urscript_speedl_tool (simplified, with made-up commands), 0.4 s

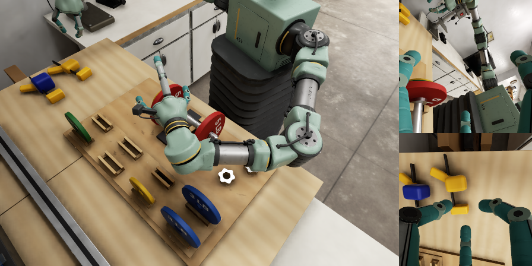R -508 557 917, -26 96 -2, 91 26 32, 46, tips 0 -31 147, 27 16 146, -27 16 146. L -101 469 507, -32 0 95, 0 -100 0, 142, tips 0 79 147, 69 -40 147, -68 -40 147. Base. Camera 738, 1 81 59, 100 -1 0

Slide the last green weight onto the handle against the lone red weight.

right: speedl(in_tool([0.002, 0.000, 0.003, 0.00, 0.00, 0.00]), a=5)
right: rq_move(173)
right: set_thumb([0.000, 0.000, 0.000])
right: set_index([0.000, 0.000, 0.000])
right: set_middle([0.000, 0.000, 0.000])
left: speedl(in_tool([0.001, 0.001, 0.004, 0.00, 0.00, 0.00]), a=5)
left: rq_move(0)
left: set_thumb([0.000, 0.000, 0.000])
left: set_index([0.000, 0.000, 0.000])
left: set_middle([0.000, 0.000, 0.000])
set_base([0.000, 0.004, 0.050])
